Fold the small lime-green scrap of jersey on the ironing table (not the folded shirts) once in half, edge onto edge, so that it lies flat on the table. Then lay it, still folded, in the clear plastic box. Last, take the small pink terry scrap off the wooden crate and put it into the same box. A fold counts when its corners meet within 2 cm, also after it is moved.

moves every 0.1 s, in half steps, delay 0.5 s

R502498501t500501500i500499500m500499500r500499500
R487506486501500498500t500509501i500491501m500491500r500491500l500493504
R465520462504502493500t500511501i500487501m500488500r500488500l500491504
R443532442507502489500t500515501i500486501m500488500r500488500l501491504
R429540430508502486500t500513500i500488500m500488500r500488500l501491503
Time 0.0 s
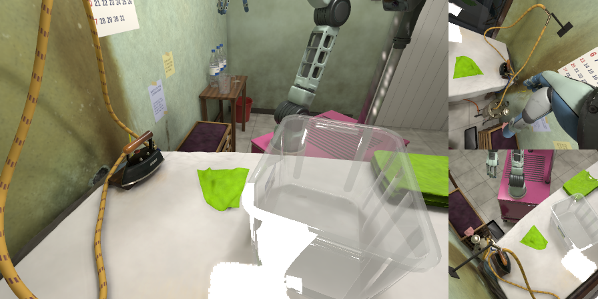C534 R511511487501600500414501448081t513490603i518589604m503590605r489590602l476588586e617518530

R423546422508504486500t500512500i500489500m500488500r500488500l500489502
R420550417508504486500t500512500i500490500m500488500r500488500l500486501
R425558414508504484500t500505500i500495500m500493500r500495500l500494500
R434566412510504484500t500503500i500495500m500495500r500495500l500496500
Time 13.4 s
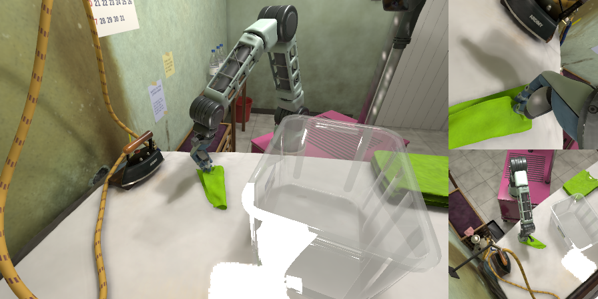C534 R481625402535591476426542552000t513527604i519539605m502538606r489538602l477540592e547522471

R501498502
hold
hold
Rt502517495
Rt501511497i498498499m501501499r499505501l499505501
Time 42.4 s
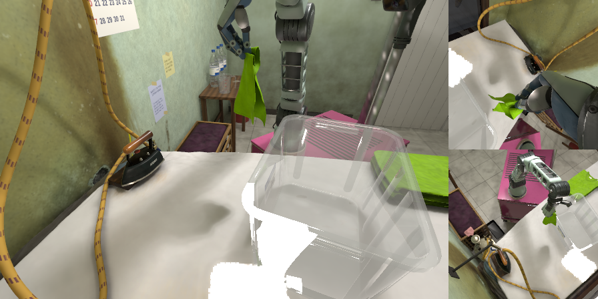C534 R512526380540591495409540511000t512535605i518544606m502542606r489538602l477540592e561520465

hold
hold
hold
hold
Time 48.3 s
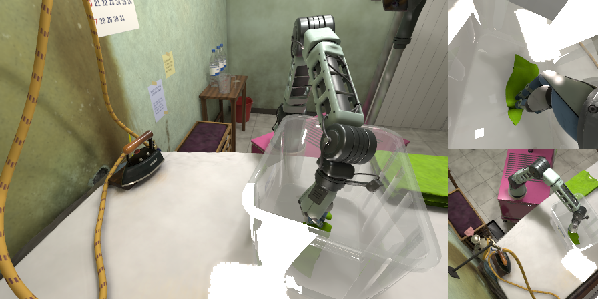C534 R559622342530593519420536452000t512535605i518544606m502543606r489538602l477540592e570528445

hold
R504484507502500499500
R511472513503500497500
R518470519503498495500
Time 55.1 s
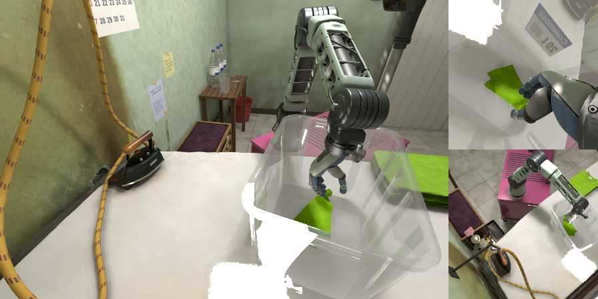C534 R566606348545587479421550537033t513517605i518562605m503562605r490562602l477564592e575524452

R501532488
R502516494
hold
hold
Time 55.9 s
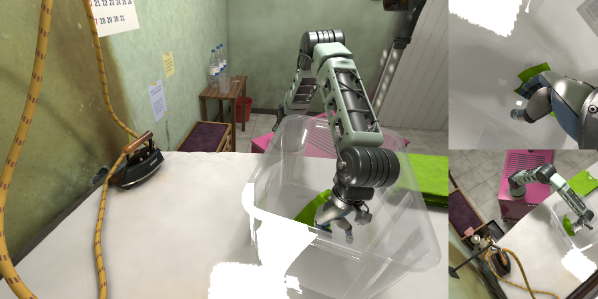C534 R567626332544587477424550542032t513517605i518562605m503562605r490562602l477564592e574537433

R501496504
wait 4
R499500502
hold
hold
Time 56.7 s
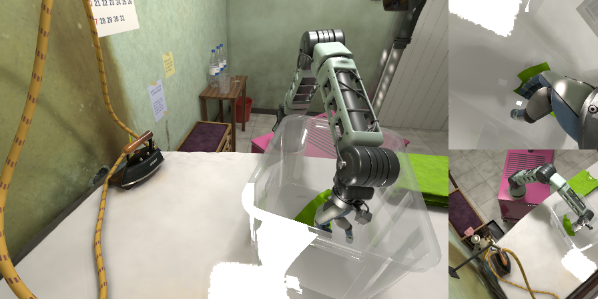C534 R567626332544587477424550542032t513517605i518562605m503562605r490562602l477564592e574536433

R502500501
hold
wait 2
R501498502
hold
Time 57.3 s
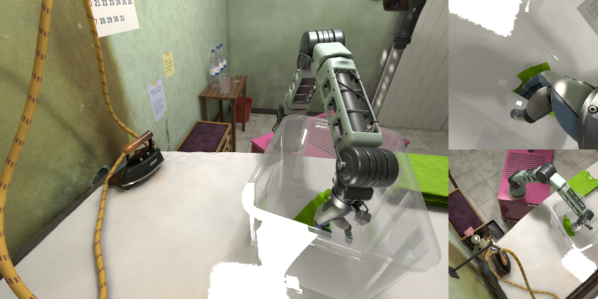C534 R567626332544587477424550542032t513517605i518562605m503562605r490562602l477564592e574536433

R501500502
hold
R498498499
R495498488
R492500477i500501501
R489500470
R488500468
R486498465m501501501
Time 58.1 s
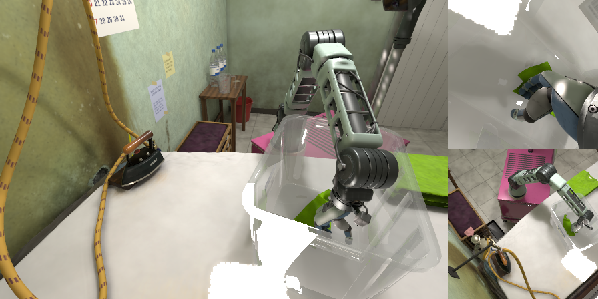C534 R567627332544587477424550542032t513517605i518561605m503562605r490562602l477564592e574536433

R486500467i500503500
R487500470498500499500
R490500475
R496500484i500504500m500502500
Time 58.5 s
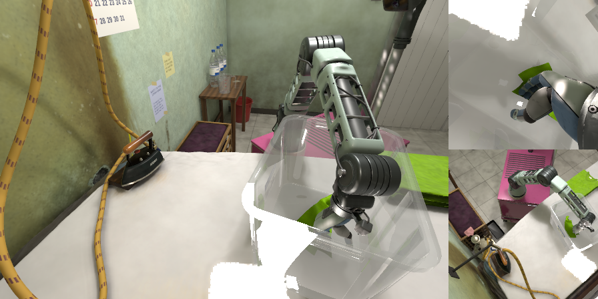C534 R565627327544587477424550542032t513517605i518560605m503561605r490562602l477564592e573540429

hold
hold
Rm499502501
R499494504
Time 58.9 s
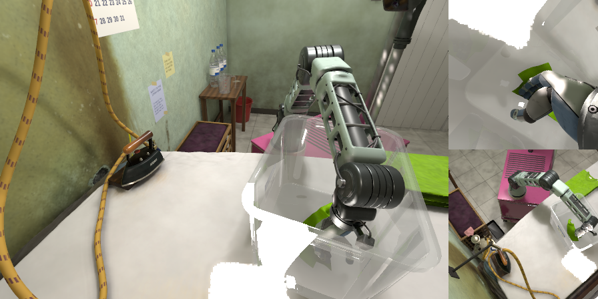C534 R562627320544587476424550542032t513517605i518561605m504561605r490562602l477564592e572545424

R497478505m499502501
R492460508500494500500i500503501
R489452512500482500500i500499501m500500499
R488456513500472500500i500498500m501499499
R490462516500462500500
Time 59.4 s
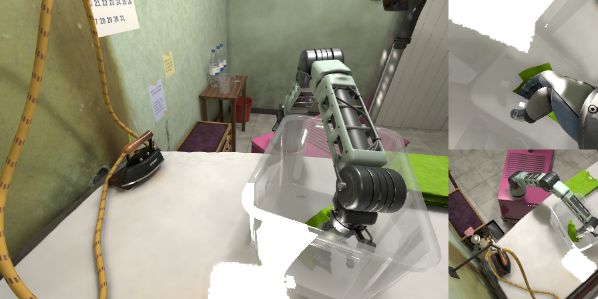C534 R562627318544587476424550542032t513517605i517562605m503562605r490562602l477564592e572547422

R490468516499458502500i500498499
R492474514500456500500
R494478515500456500500
R492480514498458499500
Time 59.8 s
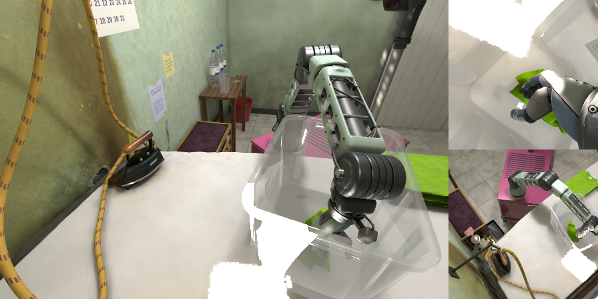C534 R559620320546587480421550535034t513517605i517564606m503563605r490562602l477564592e571545424

R494482515498456499500
R494484515500456500500
R496482514499456502500
R495482513499456502500
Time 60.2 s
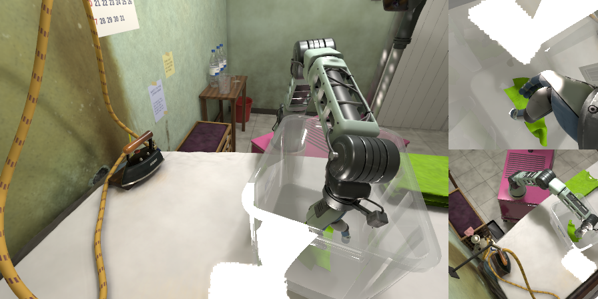C534 R557614323550587496414550509033t513517605i517562605m504562605r490562602l477564592e568541428

R496484514500458500500
R496484515500458500500
R496484515500456500500
R496484515500458500500
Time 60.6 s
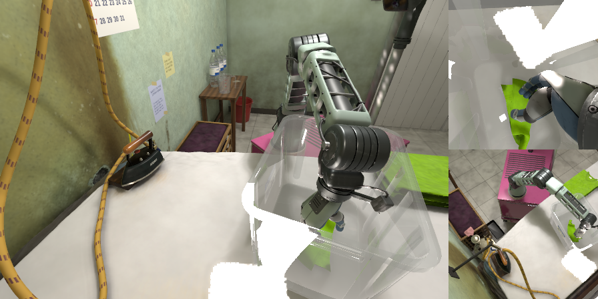C534 R556611326549587512416550480033t513517605i517562605m504562605r490562602l477564592e565539432

R496484514500460500500
R497484512500464500500
R497486510500472500500
R498492508500484500500
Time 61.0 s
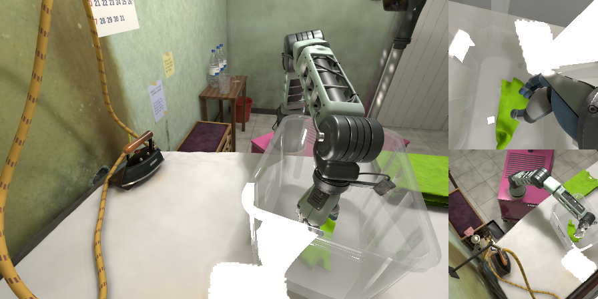C534 R555607329542587527427550454033t513517605i517562605m504562605r490562602l477564592e562537435

R501496504
hold
hold
R502498501498498501500l500499500
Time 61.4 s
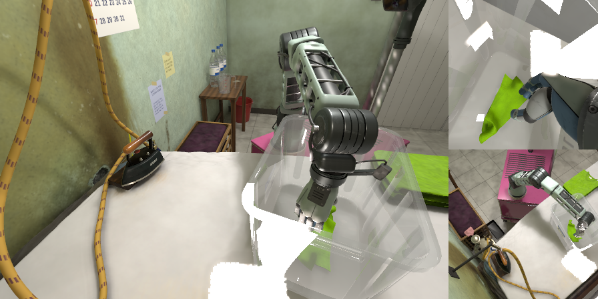C534 R553605332533587538443550435033t513517605i517562605m504562605r490562602l477564592e559536437

R501506498491492504500m500499500
R497514495483484508500
R496518493479478509500
R496518491477476510500
R496520493477478510500
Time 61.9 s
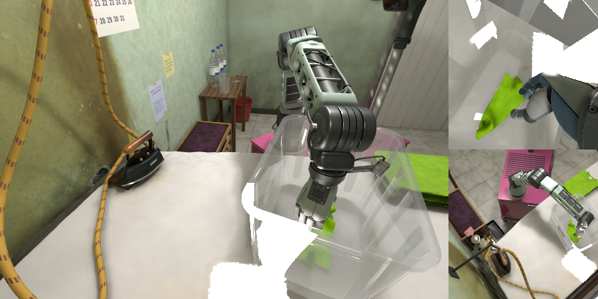C534 R553604333531587539446550432033t513517605i517562605m504562605r490562602l477564592e558536438

R498522493477478510500
R498522493477476510500
R496522493479478511500
R496526493479480509500
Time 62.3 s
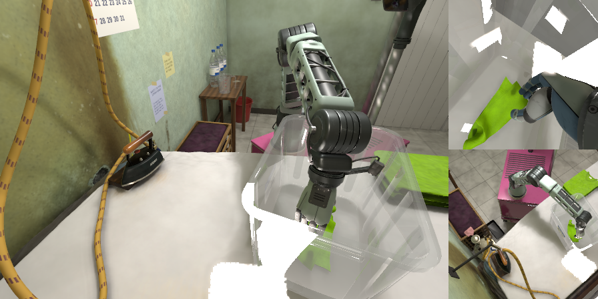C534 R552608331522592531453538420032t513517605i517562605m504561605r490562602l477563592e558534440

R498530493479480509500
R497538495481482508500
R497544495486486507500
R499542498491492504500
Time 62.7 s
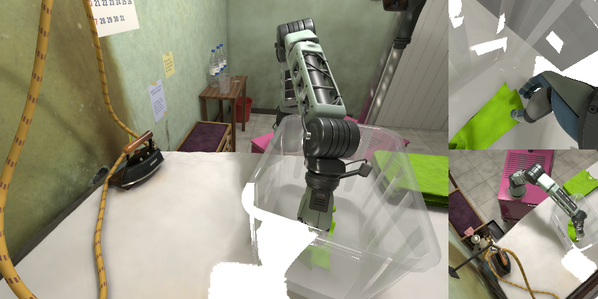C534 R551613328510598518466520408032t513517605i517562605m504561605r490562602l477563592e557531445

R500534500495496503500
R499518502
hold
hold
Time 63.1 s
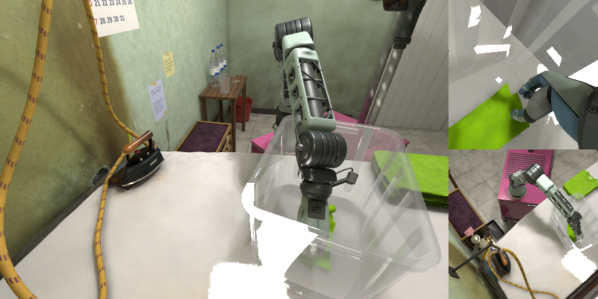C534 R549622326502600505479505402032t513517605i517562605m504561605r490562602l477563592e556530446

hold
R501500502
R501508502
R501510502
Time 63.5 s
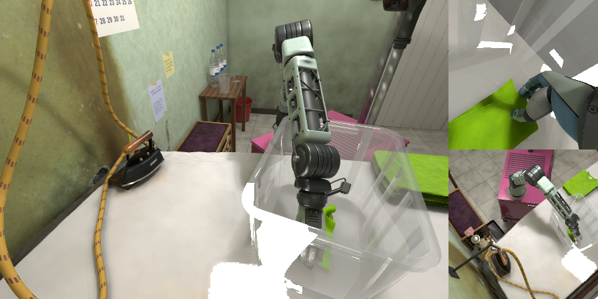C534 R549628326500600502481502402032t513517605i517562605m504561605r490562602l477563592e556532444

R501508502
R501506502t500501500
hold
R501504502
Ri500500501m499500501
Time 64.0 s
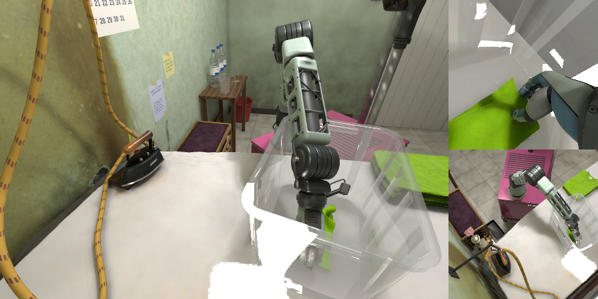C534 R549629326500600502481502402032t513517605i517562605m504561605r490562602l477563592e556532444

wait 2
Rt500501500m500501500
Ri501500500
hold
Rt500506500i500493500m500495500r500495500l500495500
R503504505t500505500i500494500
Rt500505500i500493500m500495500r500495500l500495500
R503504505t500505500i500493500m500495500r500495500l500495500
R502504507i500493500m500495500r500495500l500495500
Rt500505500i500493500m500495500r500495500l500495500
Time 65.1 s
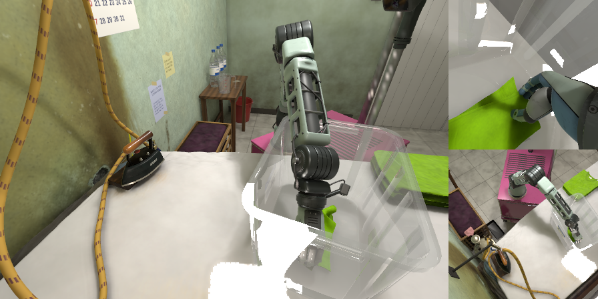C534 R549629326500600501481501402032t513517605i518561606m503562605r490562602l477563592e556532444

R502504507t501505500i500493500m500494500r500495500l500495500
R502504507t500505500i500493500m500494500r500495500l500495500
R502504507t500505500i500492499m500494500r500495500l500495500
Rt500506500i500492498m500494500r500495500l500495500
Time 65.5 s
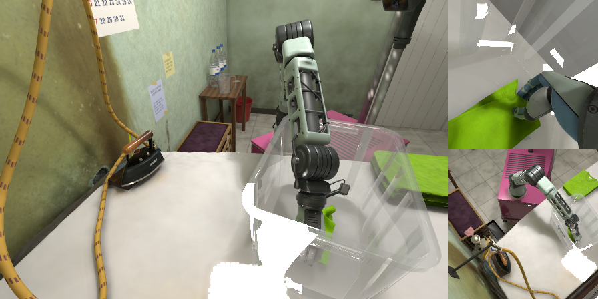C534 R549629326500600501481501402021t512521605i518554606m503556605r490556602l477557592e556532444

R503504505t500507500m500493500r500494500l500495500
R502504507t500508499m500493499r500494500l501495500
Rt500503499m500492499r500494500l501495500
Rt501509497i499495498m501496498r500495500l501495500
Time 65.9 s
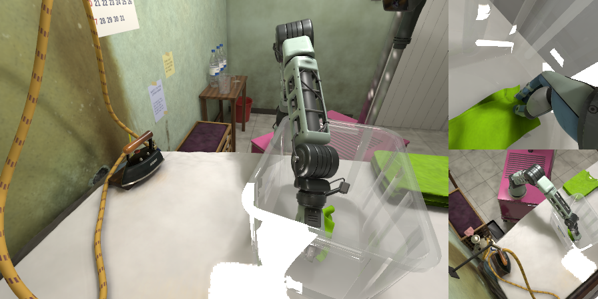C534 R549629327500600501481501402009t512526605i518546606m503550606r490550602l476551592e556531445

R501504504t501515495i499492497m501495497l500496500
Rt502521493i498490495m501495496
Rt502521493r500499499
hold
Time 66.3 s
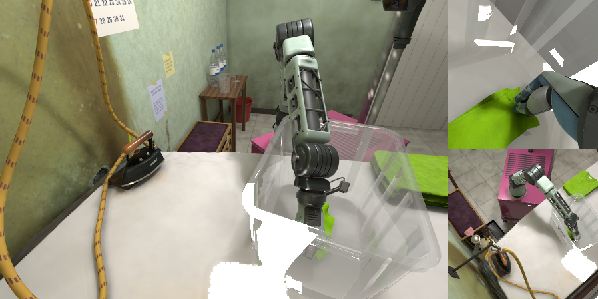C534 R550629328500600501481501402002t512528606i518541605m503545607r490543603l476545592e557531445

hold
R503492503509500498500
R505480503518500496500t503520493
R505472505520500495500
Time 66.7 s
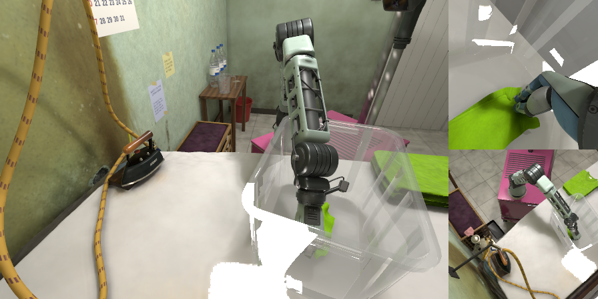C534 R550629328500600501481501402001t513528605i518541605m503543606r489539603l477540592e557531446

R505468505519500497500
R505470503519500497500
R503474503518500496500
R501484502511500499500
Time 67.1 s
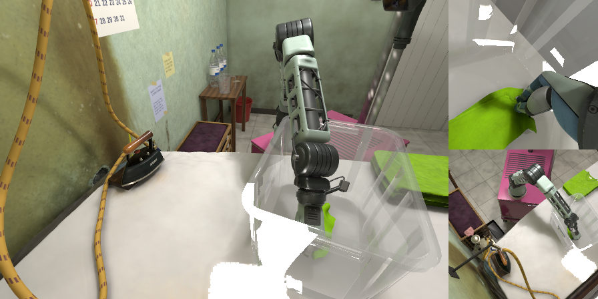C534 R550629329501600504481504402000t511530605i514542605m503542605r489538602l477540592e556531445

hold
hold
R501496502500500500500
hold
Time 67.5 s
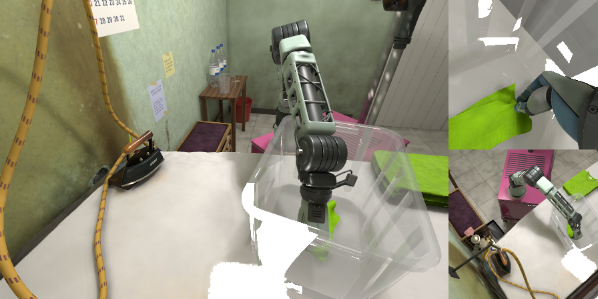C534 R551623330503598519482519404000t511530605i514542605m503542605r489538602l477540592e553533444

hold
R504500499504498499500
R509502496507496498500
R511504497509494498500
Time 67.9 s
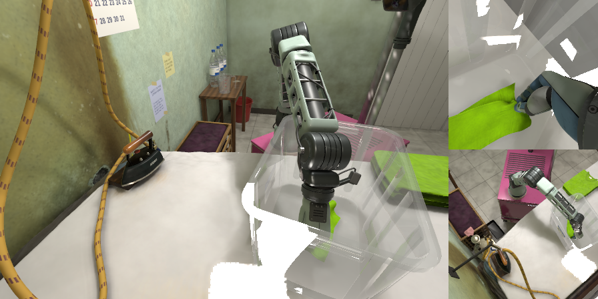C534 R551621330504597524482524405000t511530605i514542605m503542605r489538602l477540592e553533443

R511502497508494500500
R509504496508496500500
R509502496509496498500
R509504498509496498500
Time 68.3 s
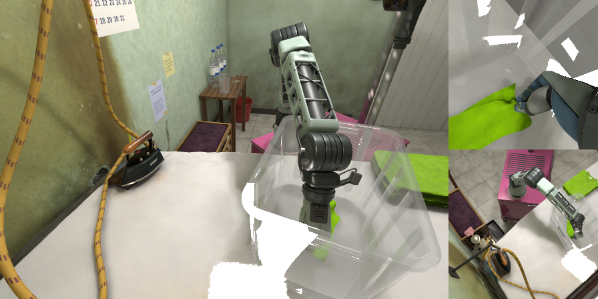C534 R551621330505596526483526405000t511530605i514542605m503542605r489538602l477540592e553534442

R507504498506496500500
R506506500506494500500
R504504499506494500500
R504504499506496500500
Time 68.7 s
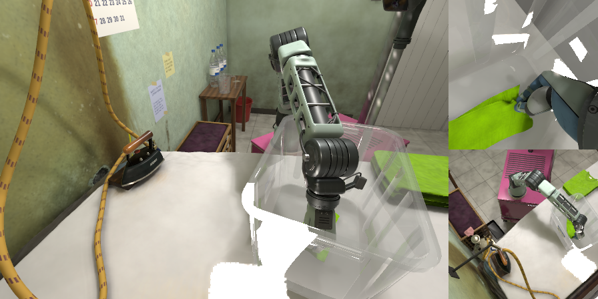C534 R553623329504595532487532406000t511530605i514542605m503542605r489538602l477540592e552537439

R504504499506498500500
R502502501
hold
hold
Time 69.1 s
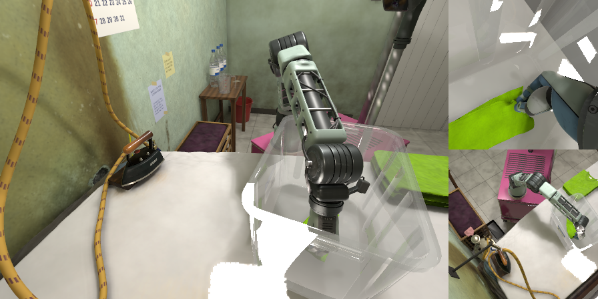C534 R555624328504593537491538408000t511530605i514542605m503542605r489538602l477540592e551539436

Rt503517494i502490496m501497498r500502501l499502500
Rt502505498i503501500m500507500r499510501l498509501
Rt501492499i503515501m500517501r499518501l498518501
Rt501487499i502520500m500519500r500518500l501522500
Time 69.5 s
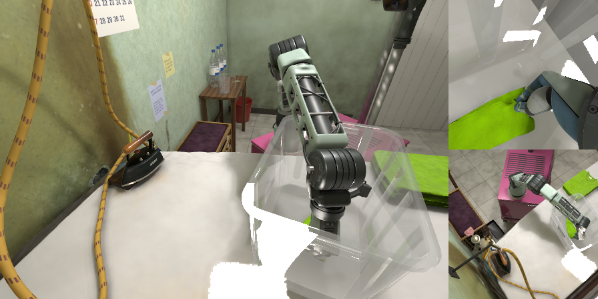C534 R555625328503591541492541409000t511530605i514542605m503542605r489538602l477540592e551541433

Rt500485500i501519500m500513500l502516499
Rt500491500i500510499m500506499r501508499l502507499
Ri500503500m500502500r501505499l501503499
hold
Rr500502500
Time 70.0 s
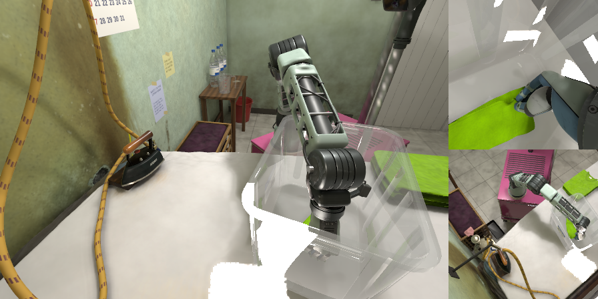C534 R555625328503591541492541409009t512528604i517549606m503552606r489551603l475552593e551541433

hold
hold
hold
hold
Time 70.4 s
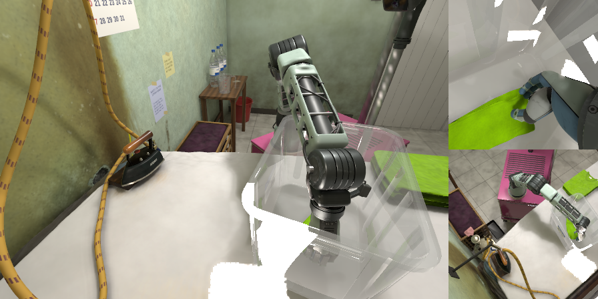C534 R555625328503591541492541409033t512517604i517563605m503562605r490561602l477563592e551541433

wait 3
R501480502
R501450502
R498424508502500501500
R492412516504504499500
R485412527507508498500
R481414534511510499500
R480424536511510499500
R483436533511510499500
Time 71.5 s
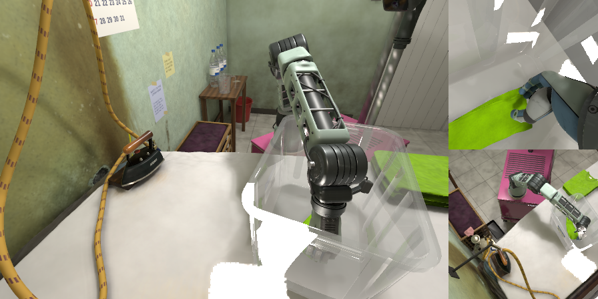C534 R555621328503591541492541409033t512516604i517562605m503562605r490562602l477564591e551540434

R488454524
R495478511
hold
hold
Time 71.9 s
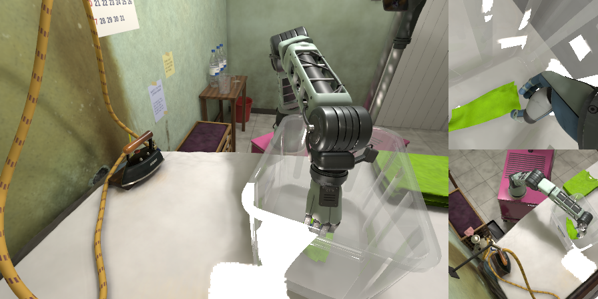C534 R552602333506589545488545412033t512516604i517562605m503562605r490562602l477564591e553536439

hold
R502498501500502500500
R503480505t500492500i500508500m500509500r500509500l500509500
R503446513
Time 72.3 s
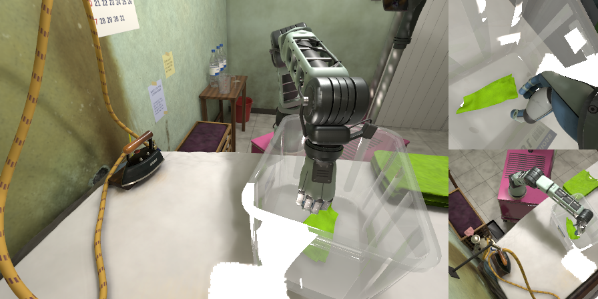C534 R549593338509587549484550415033t512516604i517562605m503562605r490562602l477564591e553534442

R501412519r500507500l500507500
R503394521
R501386527i500501500
R497380536
R483396558
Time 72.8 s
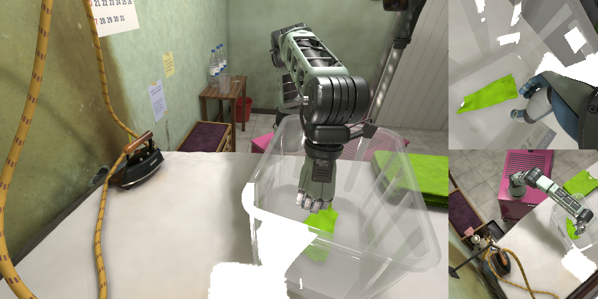C534 R549592338510587549484550415036t512515604i517564606m503564605r490564602l477566592e553534442

R464432584
R448464604
R443494609
R440508610
